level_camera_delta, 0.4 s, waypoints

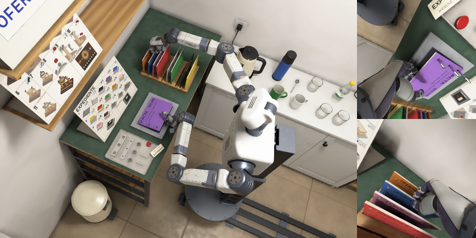R -1 1554 1277, -1 100 0, -92 -1 38, 0, tips 15 40 124, 23 54 125, 6 54 125, -10 40 61, -21 40 55. L 74 1638 858, -69 31 65, -28 -95 16, 38, tips 15 -20 124, 24 -74 126, 6 -73 123, -10 -42 64, -21 -39 59. Camera 1703, 9 89 45, 100 -10 0

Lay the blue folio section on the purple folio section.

R500499501500500500500t507539475i496478489m498480488r500501497l500500498 L503506496500500501509t500500500i500499500m501482501r500501501l500500501
